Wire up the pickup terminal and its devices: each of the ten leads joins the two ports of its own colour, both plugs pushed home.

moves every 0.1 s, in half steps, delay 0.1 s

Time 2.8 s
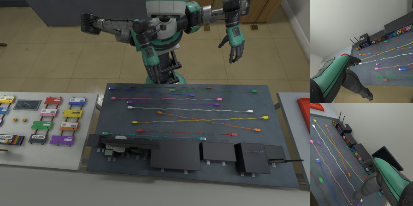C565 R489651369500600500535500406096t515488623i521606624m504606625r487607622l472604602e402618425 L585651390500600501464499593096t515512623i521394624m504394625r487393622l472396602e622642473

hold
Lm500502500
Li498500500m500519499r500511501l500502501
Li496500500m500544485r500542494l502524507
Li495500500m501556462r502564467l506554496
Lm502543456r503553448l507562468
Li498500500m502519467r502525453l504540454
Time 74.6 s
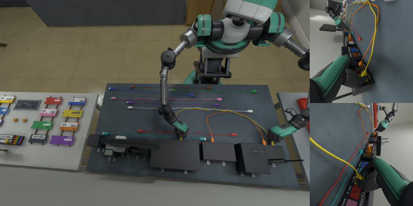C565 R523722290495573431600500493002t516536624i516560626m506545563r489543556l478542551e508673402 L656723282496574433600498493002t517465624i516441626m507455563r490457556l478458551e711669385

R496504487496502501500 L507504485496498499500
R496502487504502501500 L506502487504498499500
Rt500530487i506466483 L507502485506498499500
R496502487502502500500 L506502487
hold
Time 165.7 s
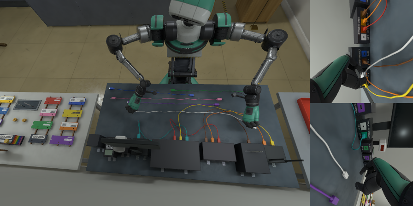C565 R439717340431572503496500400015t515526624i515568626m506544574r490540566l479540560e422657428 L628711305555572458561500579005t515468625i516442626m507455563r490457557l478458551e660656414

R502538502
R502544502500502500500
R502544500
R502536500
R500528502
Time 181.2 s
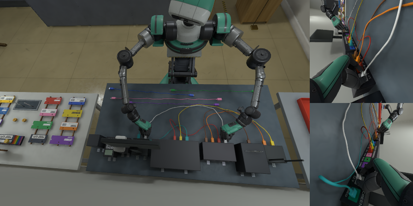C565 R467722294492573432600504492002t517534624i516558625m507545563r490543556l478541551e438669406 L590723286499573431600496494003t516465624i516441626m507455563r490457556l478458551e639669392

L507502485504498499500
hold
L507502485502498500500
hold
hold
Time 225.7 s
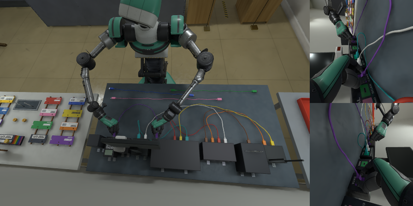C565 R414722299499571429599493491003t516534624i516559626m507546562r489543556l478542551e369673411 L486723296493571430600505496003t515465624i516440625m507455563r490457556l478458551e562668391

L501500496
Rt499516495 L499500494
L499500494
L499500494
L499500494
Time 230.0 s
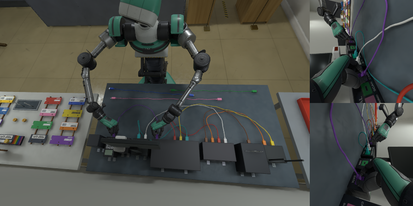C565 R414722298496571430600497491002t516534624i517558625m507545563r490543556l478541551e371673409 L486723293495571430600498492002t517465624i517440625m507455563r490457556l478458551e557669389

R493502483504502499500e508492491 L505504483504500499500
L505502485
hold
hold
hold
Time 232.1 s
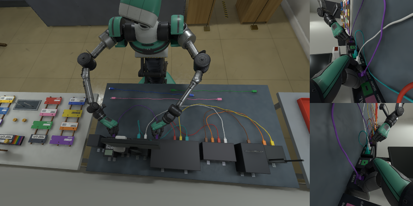C565 R414722296496571430600498491002t517534624i517558625m507545563r490543556l478541551e371672408 L486723292495571430600498491002t516464624i517440625m507455563r490457556l478458551e557669389

R493504481 L505506483
hold
Rt501524490i503476489 Lt501476490i503524489
R495504483t500508497i501492497 L504506487t500492497i501509497
R494504485t500499500i499500500 L504506488t500501500i499500500
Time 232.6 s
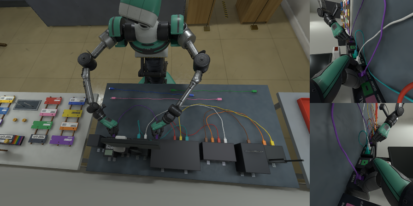C565 R414722296496571430600498492002t517534624i517558625m507545563r490543556l478541551e372673408 L486723292495571430600498491002t517464624i518440625m507455563r490457556l478458551e557669389

R498504489t499499500i499501500 L501506492t498502500i497499500
R501504496t499498500i499501500 L501504496t499502500i499499500
R502502502t499498500i500501500 L499500504t499503500i500499499
R501500504t499496500i499505500m500500502r500499501l500499501 L501498506t500506500i500496499m500501502r500501501l500501501
Rt499496500i499506499m500499505r500499502l500499504 Lt499505500i499496499m500501505r500500503l501502504
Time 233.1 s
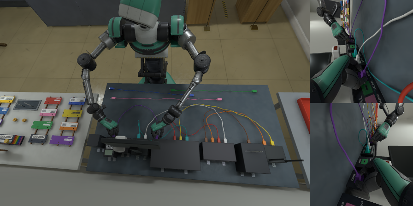C565 R414722295495571429600498491006t517531624i517561626m507545563r490543556l478541551e371672408 L486723291496571429600498492007t516467624i516437626m507455563r490457556l478458551e557669389

Rt498498500m500499504r500498506l500499503 L500498502i499497500m500501506r500501504l500501503
R501496504i499502500m500499507r500499504l501499506 L499494506i499500500m499500506r500503505l501502505
R500490510r501497504 L500488510m499500506r500502506l500500503
R501476520m500500505r500498503l501499504e481478515 L501478518m500500502r500500504l500500503e515472507
R501466531t500498500i500501500r500499503e474468522 L501468531t499502500i499499500m500500502r500499503l500500502
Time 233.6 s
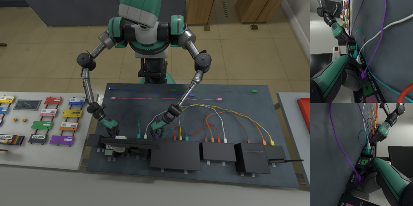C565 R414721296495571429600498491012t515528624i515567625m507543571r490540561l478540557e370672409 L486722293496571429600498492012t516472624i515433625m506456570r490460562l478460556e559667390

R503456541m499500502r500500502 L501456541m500500502r500500502
R502454547l500500501 L502454547i500499500
R502460539r500501501 L503462541m500500502l501500501
R502470527r500501501 L501472529r500500501
R502486514r500501501 L500486514m500500501l500501501
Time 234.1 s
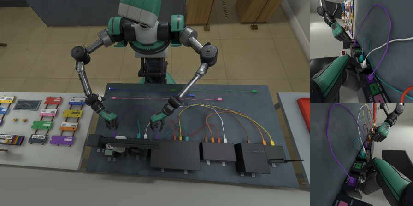C565 R415711306495570429600498491014t515526624i516567625m506543574r490539564l478539559e363664416 L487713302496570429600498492015t515474624i515432625m506456573r490460565l478460558e566657394

Rr500500501 Ll500501501
Rr500500501
hold
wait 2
R500498502 L500498500
R500496502 L500498502
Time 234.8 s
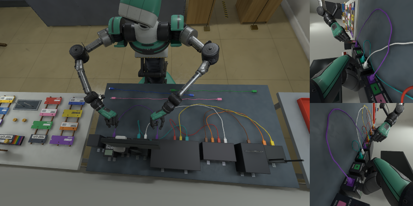C565 R415710308495571429600498491014t515526624i516567625m506543574r490540566l478539560e362663418 L487711304496571430600498492015t515474624i515432625m506457574r490460566l479461560e567655395

R500496502 L500498502
hold
hold
hold
B497503500
B490508500
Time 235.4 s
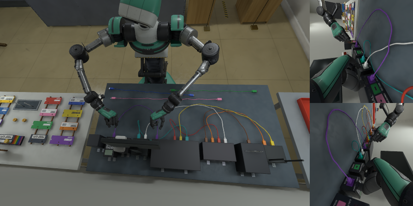C565 R415709308495571429600498491014t515526624i516567625m506543574r490540566l478539560e361662418 L487711304496571430600498492015t515474624i515432625m506457574r490460566l479461560e567655395

B480516500
B472523500
B465529500
B459533500
B455536500
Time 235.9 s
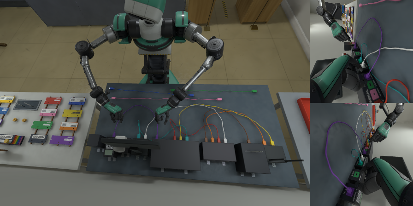C565 R424709318495571429600497491014t515526624i516567625m506543574r490540566l478539560e371662428 L496711314496571430600498492015t515474624i515432625m506457574r490460566l479461560e577655405

B453538500
B453539500
B454538500
B457535500
B462531500
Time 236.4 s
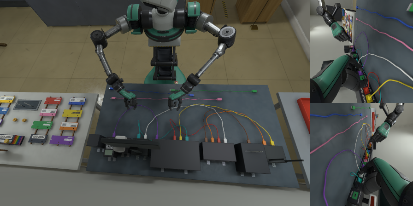C565 R446709340495571429600498491014t515526624i516567625m506543574r490540566l478539560e392662450 L517710337496571429600498492015t515474624i515432625m506457574r490460566l479461560e598655427

B468526500
B476519500
B484512500
hold
hold
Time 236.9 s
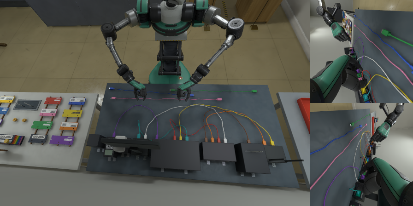C565 R459709355495570429600498491014t515526624i516567625m506543574r490540566l478539560e405662464 L531710351495571429600498492015t515474624i515432625m506457574r490460566l479461560e611655442

hold
hold
hold
hold
hold
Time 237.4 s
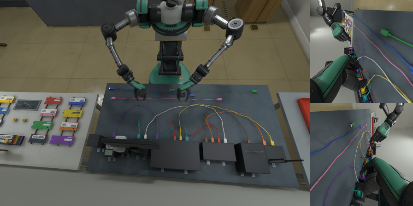C565 R459709355495571429600498491014t515526624i516567625m506543574r490540566l478539560e405662465 L530711351496571430600498492015t515474624i515432625m506457574r490460566l479461560e611655442

hold
R493500503500504500500 L500500502500496500500
R489498508500510500500 L503498505500492500500
R479496515500518500500 L505498509500484500500
R470500519500524500500 L506500511500478500500e489448504
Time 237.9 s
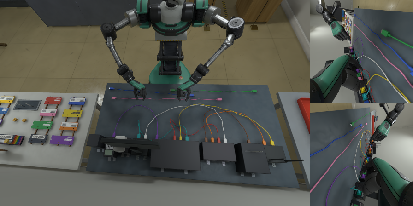C565 R458709355493571430599497488014t515526624i516567625m506543574r490540566l478539560e405661466 L531711351498571429600498495015t515474624i515432625m506457574r490460566l479461560e611653442

R464500524500528500500 L508500513500474500500e489454504
R459500526502530500500 L510502516502470500500e499476506
R459498528502534500500 L510498516500468502500e509502506
R457504529502536500500e481492531 L512502516500464502500e510520502
R455498527500538500500e478512533 L512498512500464502500e512522502
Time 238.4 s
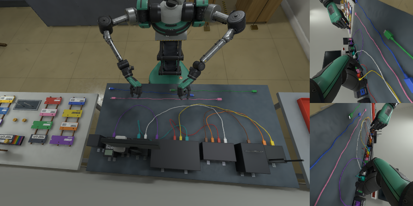C565 R448710362476571434593498463014t515526624i516567625m506543574r490540566l478539560e400653473 L534711355514571431598498518015t515474624i515432625m506457574r490460566l479461560e610646443

R451500528502540500500 L512500514500464500500e503520496
R451498526500538500500 L512498514500464500500e497510495
R453500529500538500500 L512500516500464502500
R453500529500538500500 L512500514500464502500
R453502527502538500500 L512502514500464500500
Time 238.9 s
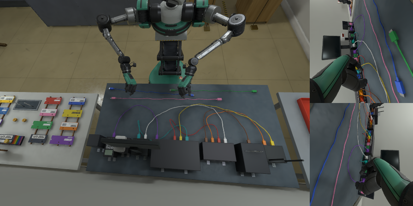C565 R435710369456571446576498435014t515526624i516567625m506543574r490540566l478539560e396657481 L538711359534571439588499548015t515474624i515432625m506457574r490460566l479461560e611650443

R453504527500538500500 L512504514500466500500
R453506527500538500500 L512506514500466500500
R453506527500538500500 L512508514500464500500
R451508526502538500500 L512510514500464500500
R451510526502538500500 L512510512500466500500e472502485
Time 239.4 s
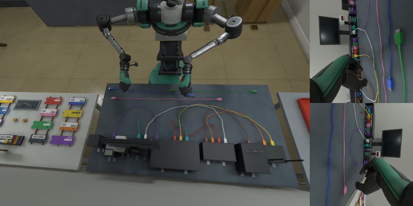C565 R422711377440572464550498413014t515526624i516567625m506543574r490540566l478539560e394659485 L542712363551571452569500573015t515474624i515432625m506457574r490460566l479461560e607651440

R453512527502538500500 L512508512500466500500e474498488
R453510527502538500500 L514508512502464500500e472498487
R451510528502538500500 L514510514502464500500
R451510526502538502500 L514510512500464500500
R451510526500538502500 L512510512500466500500
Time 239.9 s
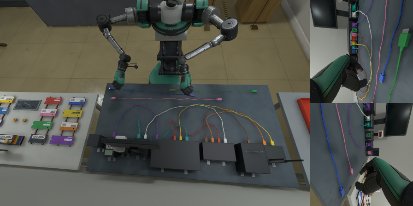C565 R409714385432572487518499402014t515526624i516567625m506543574r490540566l478539560e393660486 L546715367563572471543500590015t515474624i515432625m506457574r490460566l479461560e600652437

R454510523500534500500e503496492 L512508512500468500500
R458508522502530500500 L513506510500472500500
R471504516502522500500 L509504508500478500500
R480502511500516500500 L505502505500486500500
R489502506500508500500 L504502503500492500500
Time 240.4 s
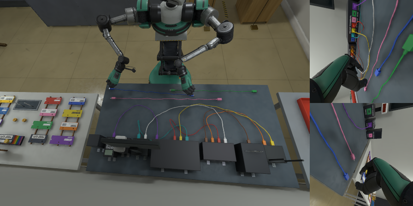C565 R398716391431572507490500400014t515526624i516567625m506543574r490540566l478539560e394660485 L549717370568572488517500598015t515474624i515432625m506457574r490460566l479461560e594655434

L502500502
hold
hold
R500506500 L498506500
R500514498 L498514502
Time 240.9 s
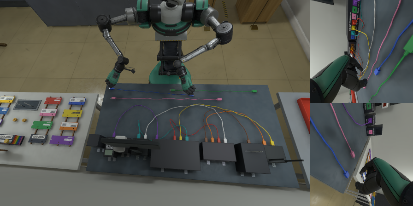C565 R397716392431572509487500401014t515526624i516567625m506543574r490540566l478539560e394660485 L549717370569572490514500599015t515474624i515432625m506457574r490460566l479461560e594655434

R500526498500502500500 L496526501
R498536498 L496534501e488510496
R498542498 L493540503
R500544498 L493540503500500500500
R500540498 L495538503
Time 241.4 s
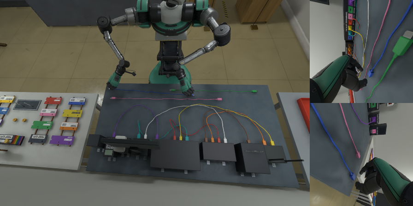C565 R397725392431572510486500401014t515526624i516567625m506543574r490540566l478539560e395661482 L548725371569572490514500599015t515474624i515432625m506457574r490460566l479461560e591657433

R500530500 L500530500
R500518500 L500520500
R500510500 L500510502
L500502502
hold
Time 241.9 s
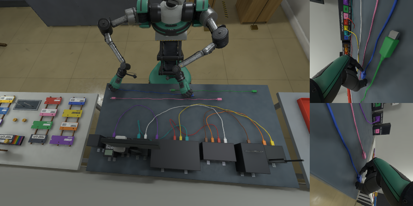C565 R397731391431572510486500401014t515526624i515567625m506543574r490540566l478539560e395663481 L548731371569572490514500599015t515474624i515432625m506457574r490460566l479461560e590661432

Rt500502500i500498500 L500500500t500498500i500501500
Rt500504500i500496500 Lt500496500i500504500
hold
Rt500504500i500495500 L500500500t501496500i500504500
Rt500503500i500494500 Lt500496500i500504500
Rt500503501i500494500 Li500504500
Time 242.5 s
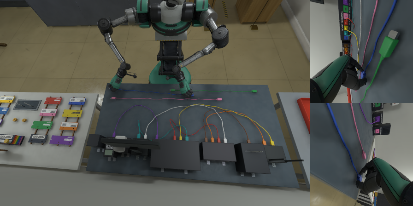C565 R397731391431572510486500401008t515530624i515565626m506543574r490540566l478539560e395663481 L548731371569572490514500599009t515470624i515436625m506457574r490460566l479461560e590661432

Rt500503501i501493500 Lt500496500i500504500
Rt500504500i501493499 Lt500496500i500505500
Rt500502499i500496499 Lt500499500i500501500
Rt501508497i502491497r500500499l501500499 Lt501494498i501507498m500500499r500500499l500500499
Rt502514495i503485494m500500497r500500497l501500497 Lt502487496i503513495m500500497r500500497l501500497
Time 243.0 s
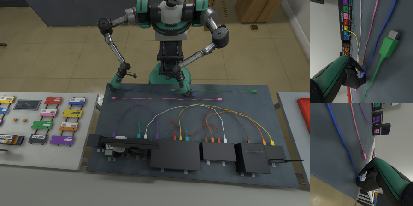C565 R397730391431572510486500401004t515532625i515560626m506543574r490540566l478539560e395663481 L548731371569572490514500599005t515467625i515438626m506456574r490460566l479461560e590661432

Rt502518494i503481493 Lt502486495i503515495
Rr500500497 Lt501492497i501509497m500500497r500500497
Rm501500497r500500497l501500497 Lt501491497i501510497m500500497r500500497l501499497
R500502500 Lt501489497i501511496m500500497
Rm500500497r500500497 Lt501494498i501506498m500500497r500500497
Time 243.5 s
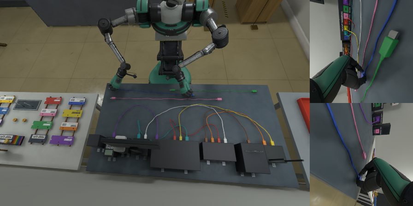C565 R397731391431572510486500401002t515533624i516559626m506544570r490540562l479539556e395663481 L548731371569572490514500599004t515466624i516440625m506456570r490460562l479461556e590662432

Rm500500497r500500497l500500498 Lm500500497r500500497l500500498
Lm500500497l500500498
R500496502m500500497r500501498l500501498 L500494500m500500497r500499497
R500486502 L500484500m500500497l500499499
R500470500t502515495i503485494m500500497r499501498 L500470500
R500458500t501510497i502491497r499501498l500501499 L500458500
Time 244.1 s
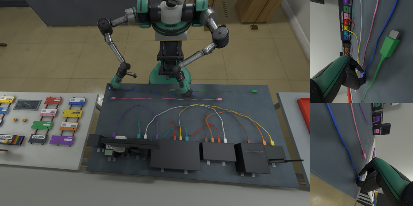C565 R397730392431572510486500401003t515533624i516559626m507544566r491540558l479540552e395663481 L548730371569572490514500599004t515467624i516440625m507456565r491459558l479460553e590661432

R500446500t501508498i501492498m500501498 L500446500m500499499r499499499l500499499e504472503
R500438500r500502499l500501499 L500440500e507466505
R500438500i501491497 L500442502e507470505
R500446502 L502450502e507476505
R500460500 L502464500
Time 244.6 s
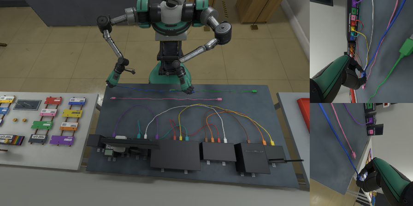C565 R397716391431572510486500401004t515533624i516560626m507545563r490542556l478541551e394660484 L547717371569572490514500599005t515467624i516440625m507455563r490458557l478458551e592654434

R500474500 L500474500
R500488500
R500494500 L500494500
R500498500
hold
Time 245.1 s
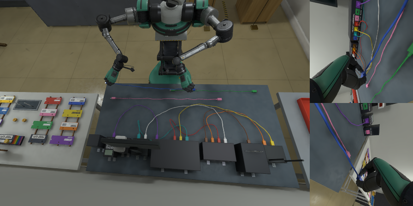C565 R397710392431572510486500401004t515533624i516559626m507545563r490542556l478541551e394659485 L547711371569572490514500599005t515467624i516440625m507455563r490458557l478458551e593652434

hold
hold
hold
B503505500
B509513500
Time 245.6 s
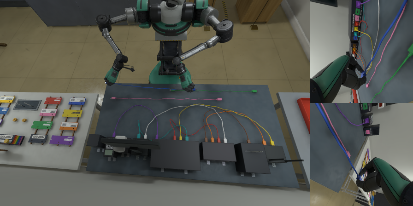C565 R397710391431572510486500401004t515533624i516559626m507545563r490542556l478541551e394659485 L548711371569572490514500599005t515467624i516440625m507455563r490458557l478458551e593652434

B515522500
B521530501
B526538501
B531545501
B534550501
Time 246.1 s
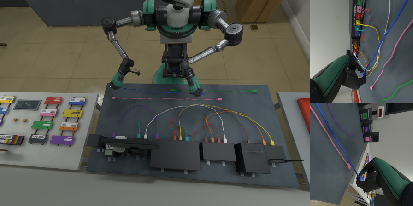C565 R410711381431572510486500401004t515533624i516559626m507545563r490542556l478541551e405659475 L561711360569572490514500599005t515467624i516440625m507455563r490458557l478458551e604652425

B536553501
B537555501
B538557502
B538557502
B537554501
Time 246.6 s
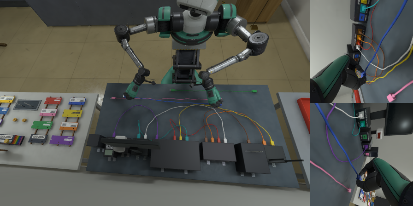C565 R438710359431572509487500401004t515533624i516559626m507545563r490542556l478541551e432659454 L589711340569572491513500599005t515467624i516440625m507455563r490458557l478458551e631652405

B535550501
B532546501
B527540501
B522533500
B517525501
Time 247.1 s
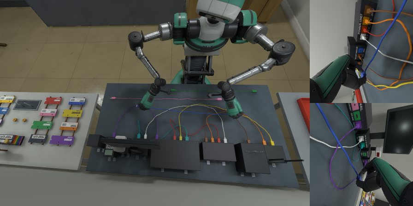C565 R462710340431572509487500401004t515533624i516559626m507545563r490542556l478541551e456659435 L613712321569572491513500599005t515467624i516440625m507455563r490458557l478458551e656652386

B511516500
hold
hold
hold
hold
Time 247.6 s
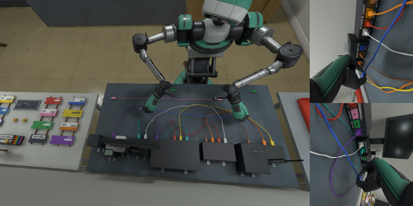C565 R466710337431572509487500401004t515533624i516559626m507545563r490542556l478541551e463659430 L618711318569572491513500599005t515467624i516440625m507455563r490458557l478458551e662652381

hold
hold
L500500500
hold
hold
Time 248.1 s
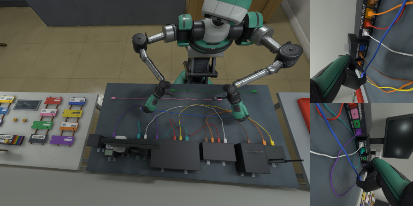C565 R467710336431572509487500401004t515533624i516559626m507545563r490542556l478541551e463659430 L618711318569572491513500599005t515467624i516440625m507455563r490458557l478458551e662652381

hold
hold
R501498494500496500500 L499498494500504500500
R498498486500490500500 L498498486500508500500
R498500473500482500500 L499498471500516500500
R500500462500476500500 L500500462500522500500
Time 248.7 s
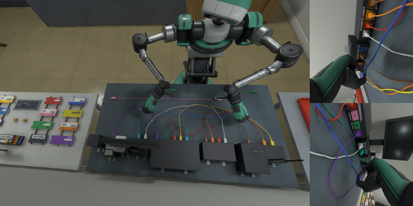C565 R466710334431572506491500400004t515533624i516559626m507545563r490542556l478541551e463659430 L617711315569572489517500599005t515467624i516440625m507455563r490458557l478458551e662652381

R507500455500470500500 L499500455500530500500i501507498r500499500
R516498452500464500500t502511497i501491497 L499498455498534500500t500491498i501509497
R531498458498462500500t502513496i502489496 L498498463498536500500t501489497i502511496r500499499
R546496465498460500500t502514496i502487496 L501498472500536500500t501488497i502512496e530496513
R561498474500462500500t502512496i502489496 L499498484500536502500t501486495i502514495e534494516
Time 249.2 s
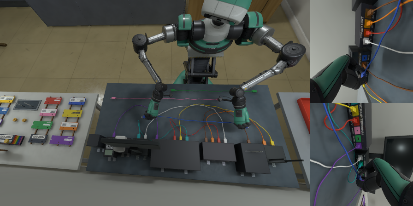C565 R471710322432572486520500402003t516533624i516559626m507545563r490542556l478541551e463660428 L616711304563572470543500590004t515466624i516440625m507455563r490457556l478458551e667653383

R571498477500462500500t501510497i501490497 L502494488498534502500t502484495i503515495
R576498480500462500500t501508498i501492498 L501498492500534500500t501487496i502513496
R576498480498462500500 L503498492500536500500t501493498i501508498m500500499
R574498480498462500500e509490483 L501498492500536500500t501495499i500506498
R574498480500462500500i501491497 L503498492500536502500t501494498i501507497
